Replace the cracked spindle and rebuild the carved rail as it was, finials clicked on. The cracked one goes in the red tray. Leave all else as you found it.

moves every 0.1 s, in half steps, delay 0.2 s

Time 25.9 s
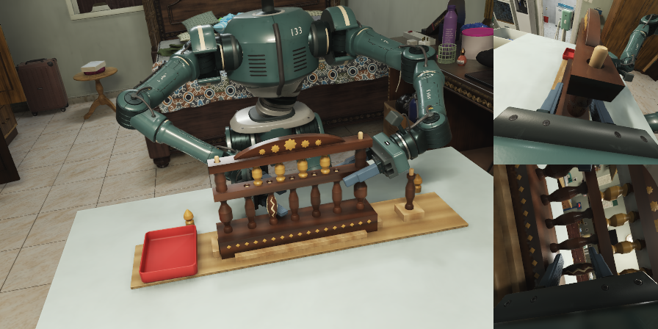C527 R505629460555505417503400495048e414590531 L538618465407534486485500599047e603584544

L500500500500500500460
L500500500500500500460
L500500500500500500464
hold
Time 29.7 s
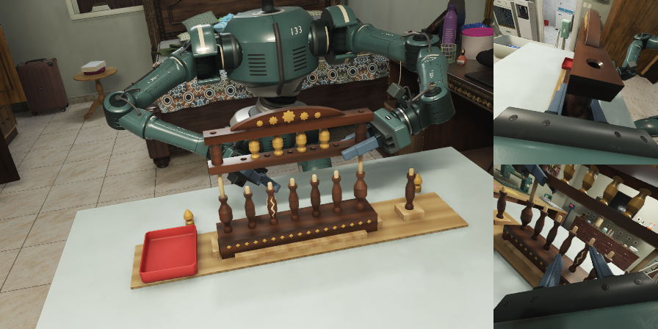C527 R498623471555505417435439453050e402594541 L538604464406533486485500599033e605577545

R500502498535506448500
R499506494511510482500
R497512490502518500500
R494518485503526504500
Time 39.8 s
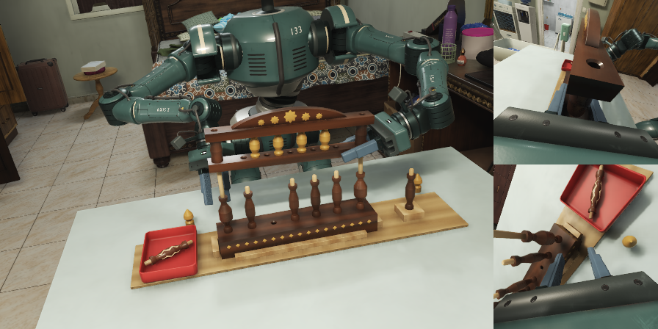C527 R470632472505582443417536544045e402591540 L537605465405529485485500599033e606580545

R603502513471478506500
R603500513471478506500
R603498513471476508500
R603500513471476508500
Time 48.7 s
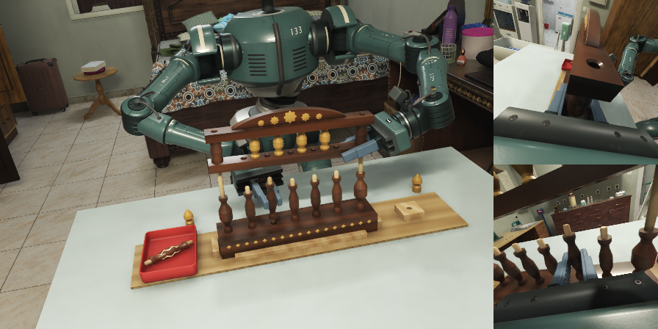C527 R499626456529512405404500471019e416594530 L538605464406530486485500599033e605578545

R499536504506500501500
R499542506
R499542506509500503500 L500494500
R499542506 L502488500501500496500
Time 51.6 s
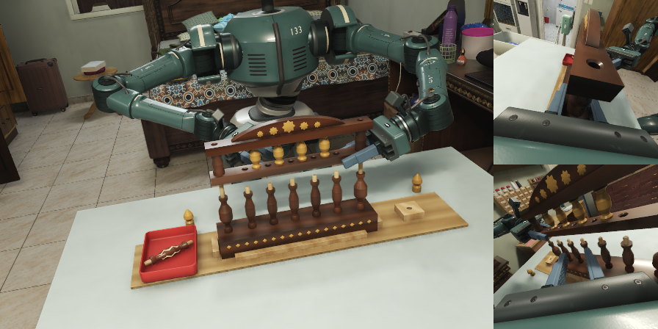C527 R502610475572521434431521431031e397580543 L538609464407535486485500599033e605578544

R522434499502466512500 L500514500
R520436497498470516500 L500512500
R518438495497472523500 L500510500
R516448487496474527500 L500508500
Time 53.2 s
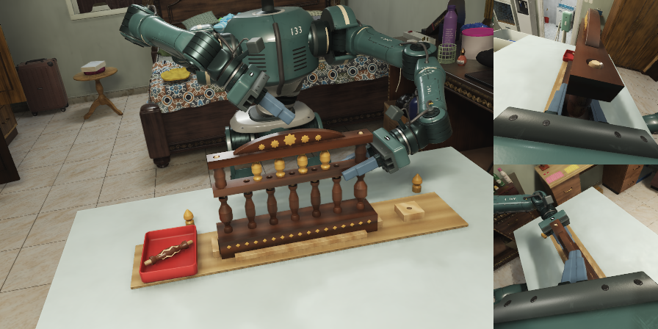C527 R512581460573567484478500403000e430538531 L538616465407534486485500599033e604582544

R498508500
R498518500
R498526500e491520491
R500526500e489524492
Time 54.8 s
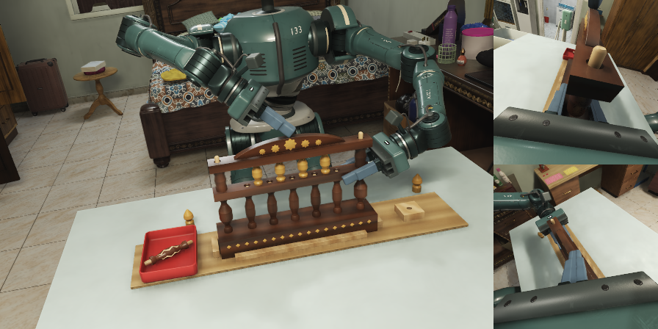C527 R512588460574564482477498403000e427543529 L538618465407534486485500599033e603584544

R487494510504492501500
R471484525501484496500
R453478539499476490500 L502502502
R439488550496470486500 L507498503
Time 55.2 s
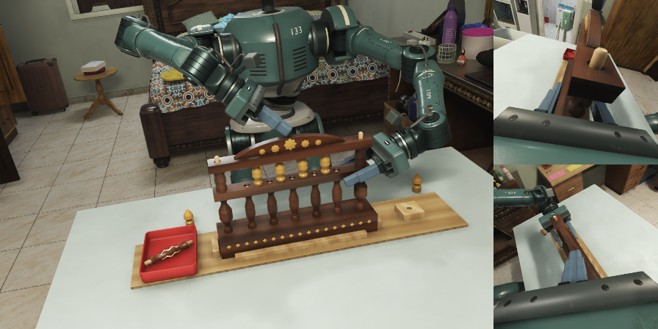C527 R510587462575565486481500402000e426544530 L538618464407534486485500599052e603584544

R429504553494466485540e435532524 L517496504
R426522549492466489540 L533488505
R426538543493468493540 L550484509
R426558531492474501540 L561486513501500494500
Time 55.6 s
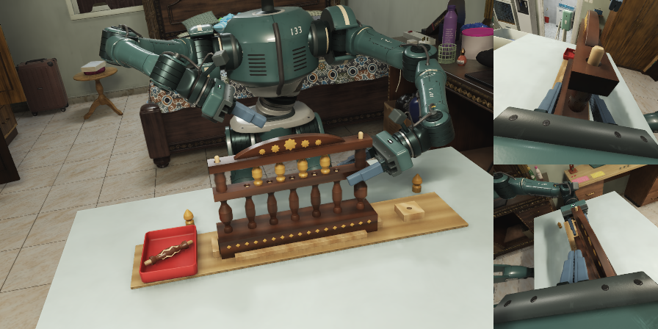C527 R496586472582557502504497400005e413549534 L540617465407534486485500599052e604584545

R426574521491480507500 L561492519502500488500
R429582515490486516500 L559502528503500481500
R429584511491490524500 L554516534504500473500
R431582510493496531500e486498514 L550526537505502467500e536456527
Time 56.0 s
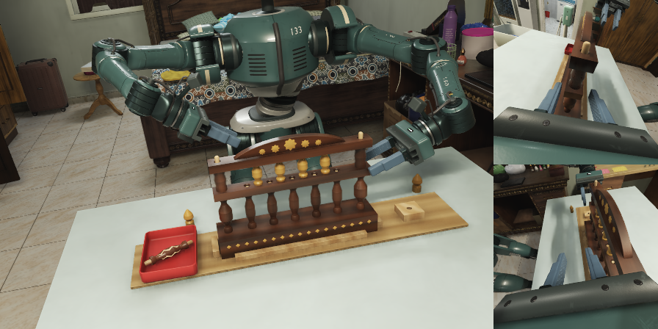C527 R480599479579559512522491403041e404557538 L553615468409540486485500599052e611580548

R432578508493502535500e484496517 L546530540505502465500
R438570505494506539500e484504515 L549532541505500463500
R442566505496508539500e486508512 L549532543506500461500
R446560506496508539500e491506507 L549532541506500461500
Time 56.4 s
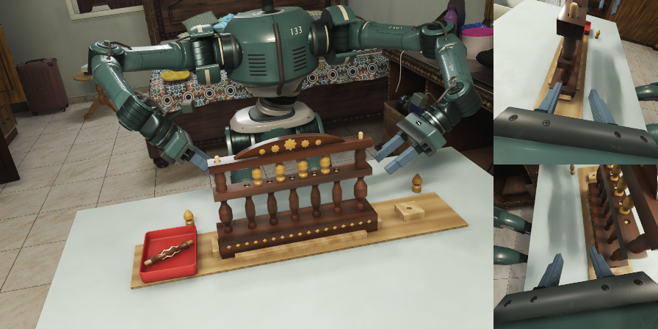C527 R466616481563577510525492404049e400558542 L564621477422561488485500599052e619572554

R446560506498510539500e493504507 L549532541506500461500
R450554505498510539500e496506503 L549530543507500463500
R452550505499510536500e500508498 L551530543507500463500
R462538504500508528500e501510496 L551530543506500461500
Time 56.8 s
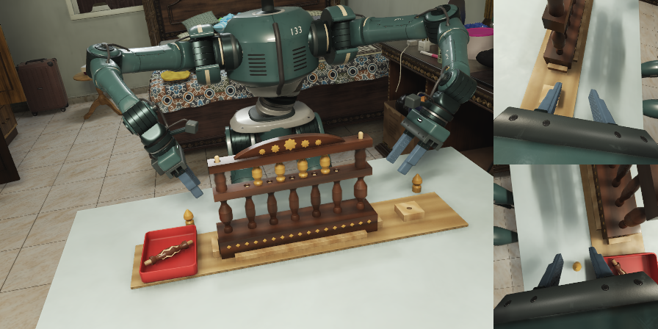C527 R454629482539592505520496402049e398560544 L574627486442581491485500599052e624564560

R474524502501506520500e501506496 L551528541507500463500e511486519
R488512502499502510500 L544522538505500467500e515500518
L539520533504500471500e512504514
L528514522503500479500e507504509
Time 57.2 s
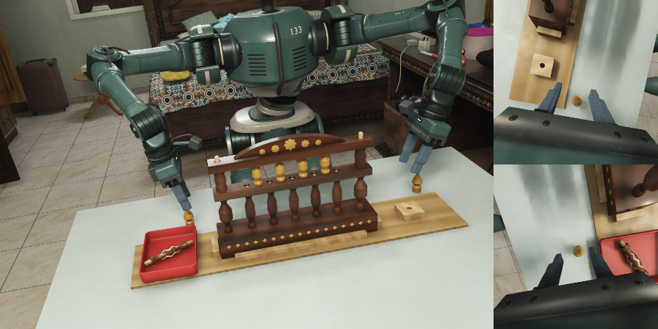C527 R446636483521598503516500401049e398562543 L585633495466594495485500599052e626558564

L516508512502500488500e505504505
L507504505e502502502
L502502502e500502498
hold
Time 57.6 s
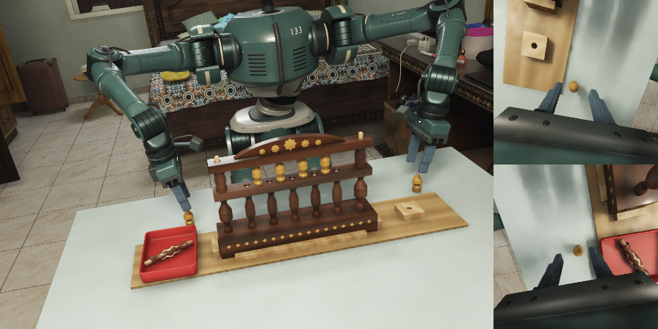C527 R447637483521598503516500401049e398562543 L590636499479598496485501599052e628559567

hold
R502506498500500500490 L500506500500500500487
R502516498 L500516500
R500530498 L500530498
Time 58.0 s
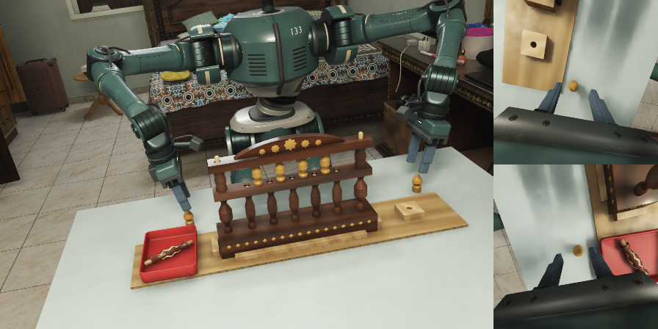C527 R447637483521598503516500401048e398562543 L590636500479598497485500599052e628559567

R500542498 L497542496
R500548498 L497548496
R500546498 L500546498
R500534498 L500534500
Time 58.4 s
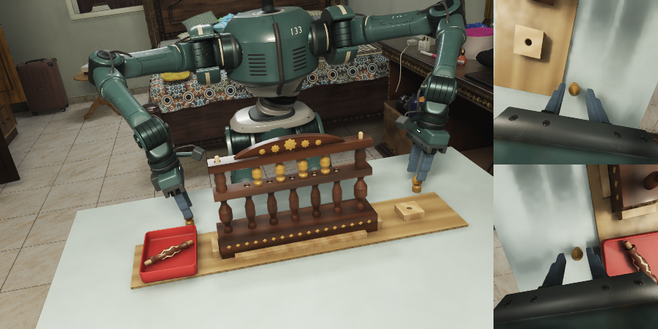C527 R447644483521598503516500401039e399564542 L590643499479598497485500599039e628561566

R502522500 L500520500
R502510500 L500510500
hold
hold
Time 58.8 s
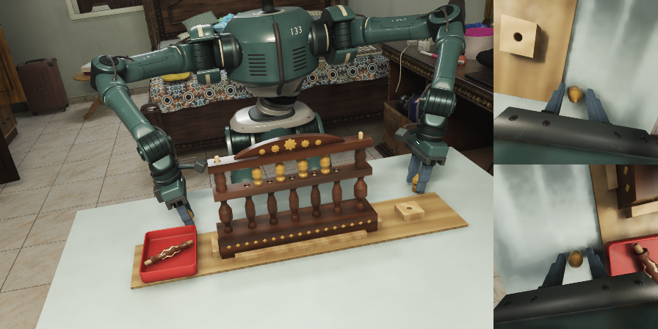C527 R447651482521598503516500401039e400567540 L590650499479598497485500599039e627565564

R500500500500500500461 L500498500500500498461
hold
hold
hold
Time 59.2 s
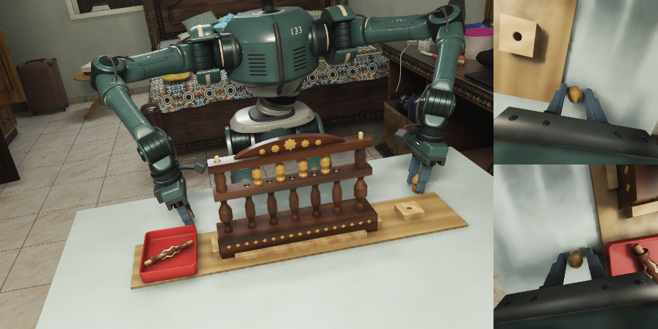C527 R447651482521598503516500401032e400567540 L590650499480598497485500599030e627565564

hold
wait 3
R500492500 L500492500
R500482500 L498482498
R504464497 L493464495
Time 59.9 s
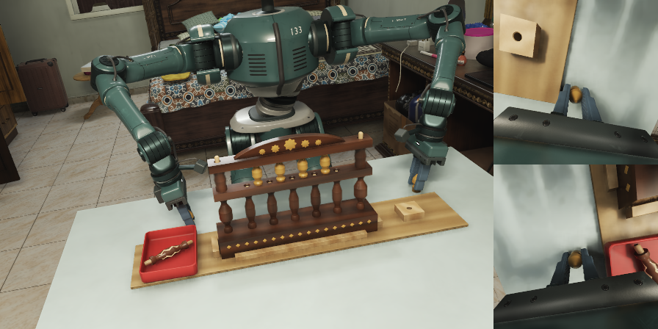C527 R447651482521598503516500401022e400567540 L590650499480598497485500599021e627565564

R507448493 L487446494
R514430488e510466497 L474426486
R522416483e517462491 L461416480
R529408477 L454412475e471458480
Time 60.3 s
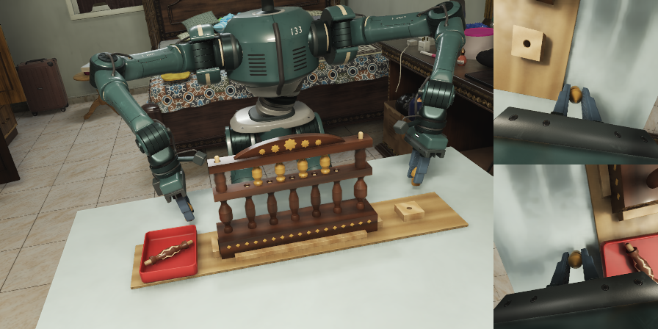C527 R448643482521598503516499401021e399565541 L589643498480598496485501599021e627562564

R533406475 L449410471e464456477
R534404473 L447408469
R534404471 L445408470
R534404473 L445408470500500502500
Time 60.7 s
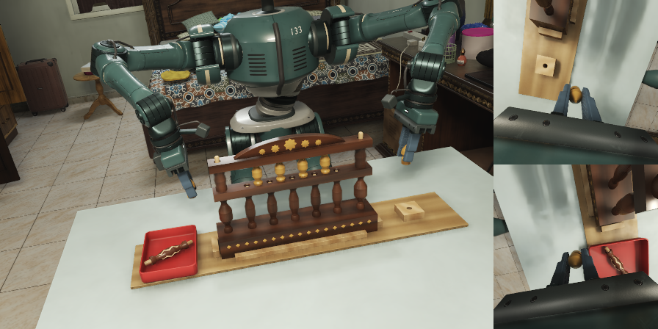C527 R453624477521598503516500401021e404557539 L579624493480598496485501599021e621553561

R534404473 L445408472
R534406471 L447408469
R533414467 L449416467
R532432459 L449430459
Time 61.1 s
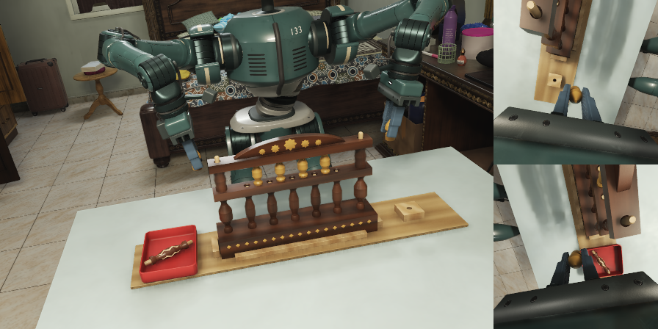C527 R461603471521598503516500401021e412550535 L568604486479598497485500599021e611546555

R529454451500500502500 L454452452
R525476448 L461474445502500500500
R519494451 L469492444
R512500462 L477502451
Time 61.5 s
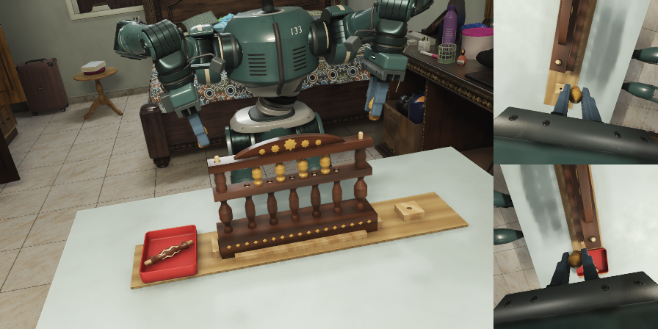C527 R467588462520598503516500401021e427545529 L557588477480598497485500599021e597542548

R506502475 L485504466498500500500
L495502482
L499500494
R500500500
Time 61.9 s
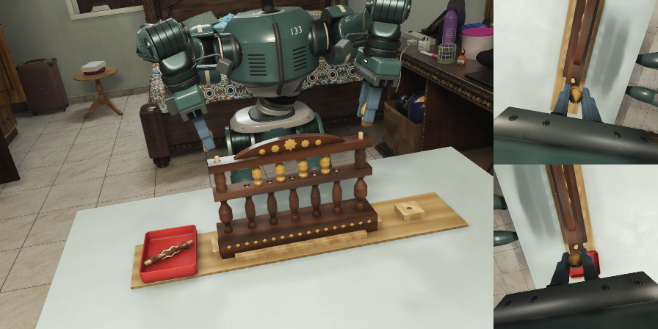C527 R470587454520598503516500401021e440548524 L552587467480598497485500599021e580547541

hold
hold
R504504501 L496502499
R509510503 L490506498
R513516504 L485512496
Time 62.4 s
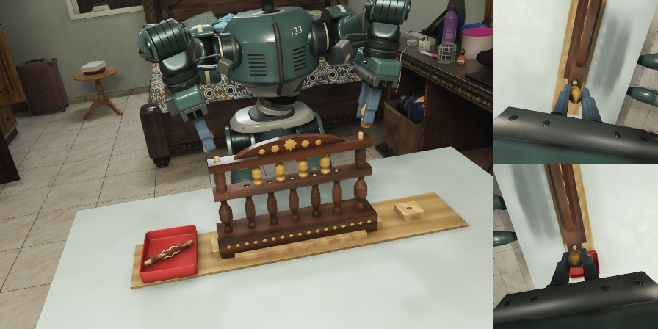C527 R471587454520598503516500401021e441548524 L552587467480598497485500599021e579548540

R515520506 L485514494
R509520505 L489516496
R502518502 L496516499
R500514498 L500514500
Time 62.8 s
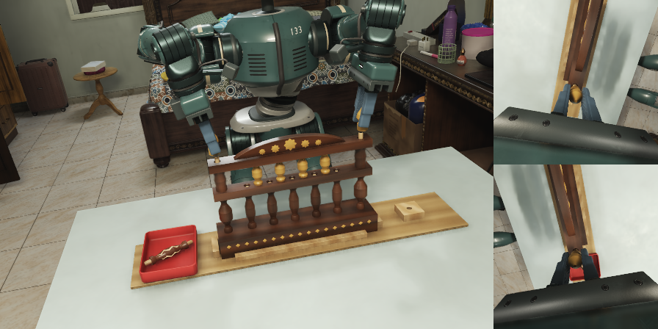C527 R473590455520598503516500401021e439549524 L549589466480598497485500599021e577549540

R500512500 L502512500
R500506500
hold
hold
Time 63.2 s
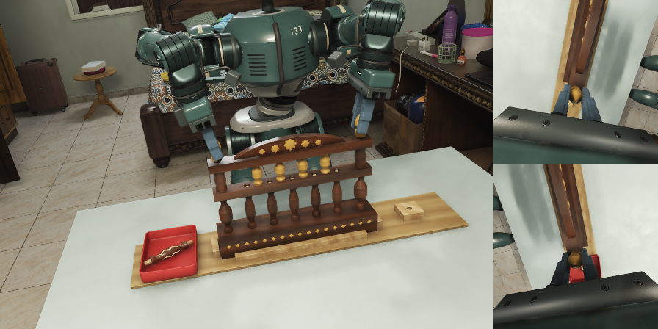C527 R473594455520598503516500401021e438550523 L548593466480598497485500599021e578550539

R500504500 L500502500
R500508500 L500508500
R500514500 L500514500
R500522498 L500520498
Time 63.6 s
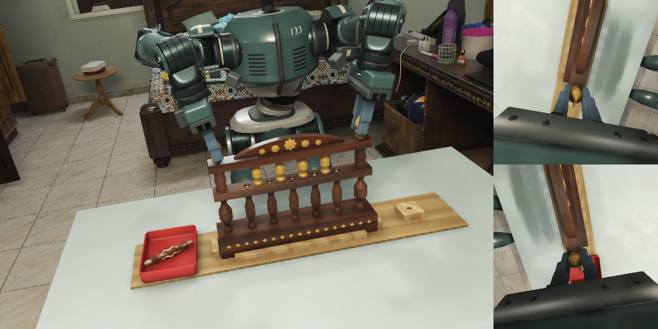C527 R473594455520598503516500401021e438550523 L548593466480598497485500599021e578550539

R500530498502500500500e499506496 L500528498
R499536496 L499536496
R499540496 L501540496
R499544496 L501542496
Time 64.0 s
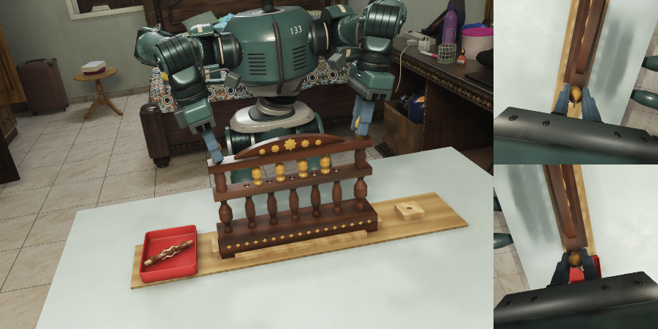C527 R473594455521598502516499401021e437550523 L548593466479598495485502599021e579550539

L501544496
hold
hold
R499532496 L501532496
R499520496 L501518496
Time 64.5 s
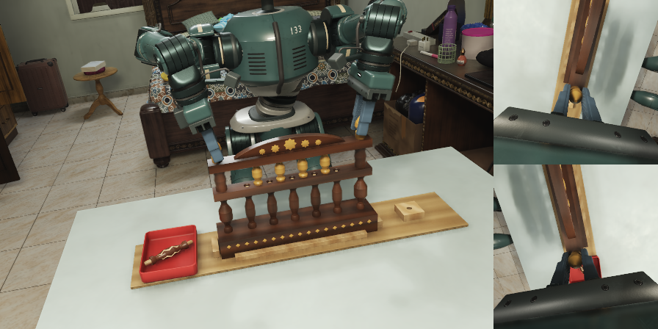C527 R473594455522598502515498401021e437550523 L548593466479598495485502599021e579550539

R500506498 L502506498
R500496500 L500496500
R500492500 L502492500
hold
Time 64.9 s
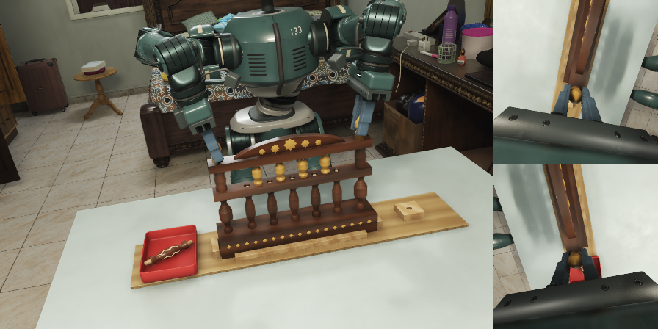C527 R473594455521598503516499401021e438550524 L548593466480598496485501599021e579550539

hold
hold
R498496502498500500520 L501496504500500500521
R498498502 L500498502
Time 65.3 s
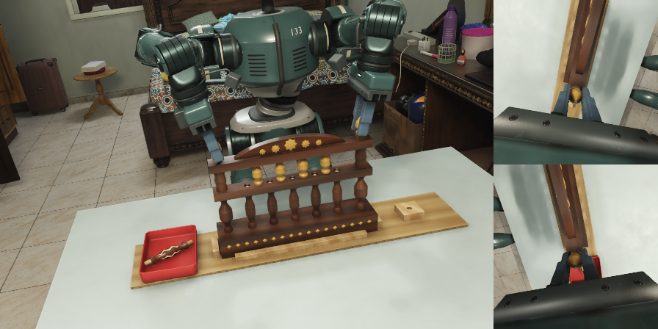C527 R474594455521598504516500401021e438550524 L548593465480598497485500599021e578550539

L500500502
hold
R498498498 L500498500
R496486501 L502484502
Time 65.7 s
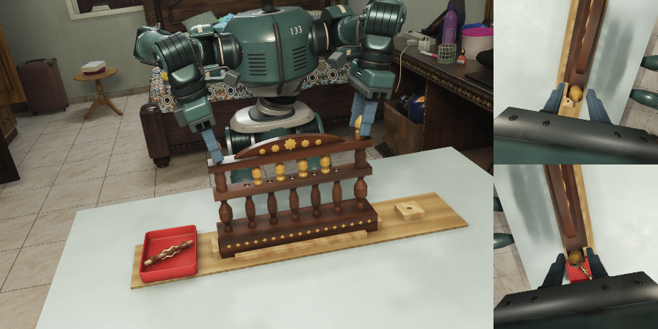C527 R473594455521598503516499401041e437549524 L548593466480598496485501599042e578550539

R494468501 L507466503
R490456503 L509456507
R482448517 L513450522e519464517
R473450534 L516450540e549450531
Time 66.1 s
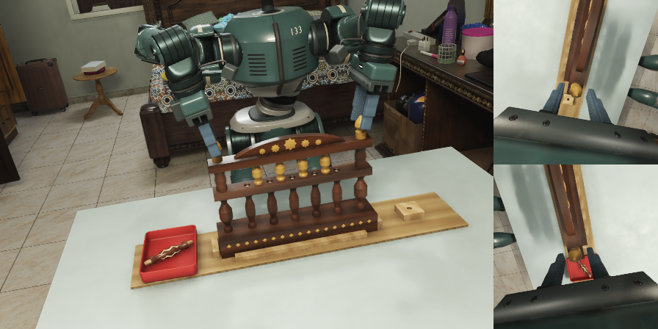C527 R472589455521598503516499401041e438548524 L549588466480598496485501599042e577549540

R465460552 L517458560e577448543
R463472562 L515472571
R468484557 L511482563
R480490541 L507490545
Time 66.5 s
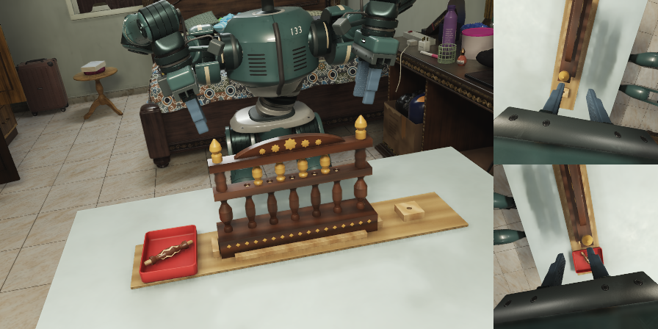C527 R466579463521598502516499401041e430542529 L553578476480598496485500599042e587540546

R489496520 L504496524
hold
hold
hold
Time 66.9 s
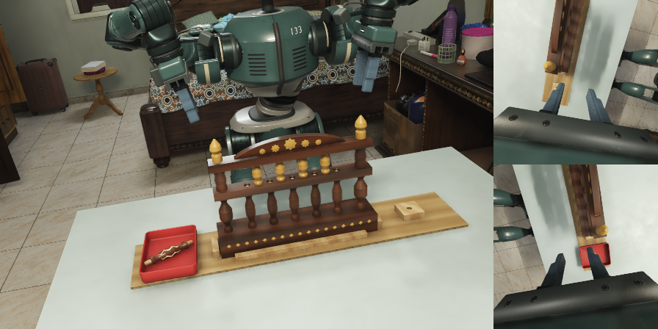C527 R462577471521598503516499401041e418540535 L554576484479598496485500599042e597535552

hold
hold
hold
hold
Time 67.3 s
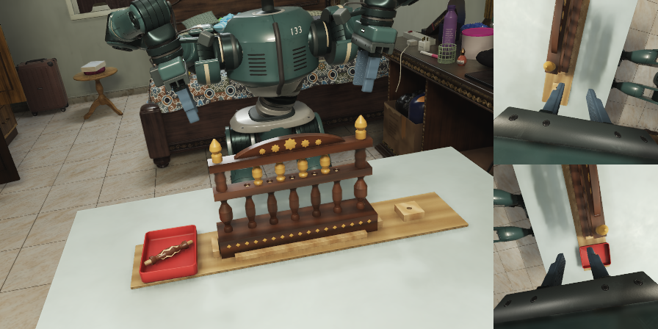C527 R462578471521598503516499401041e419540535 L554576484479598497485500599042e597535552

hold
hold
hold
hold
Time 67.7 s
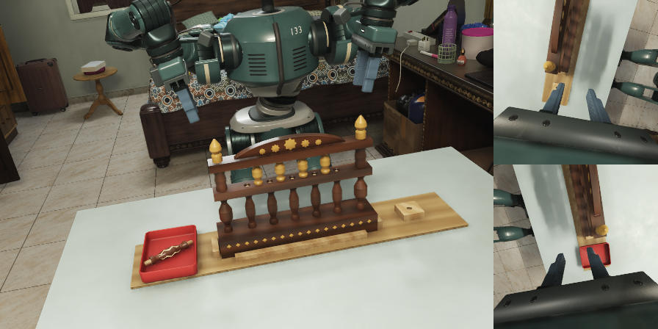C527 R462578471521598503516500401041e419540535 L554576484479598497485500599042e597535552

done
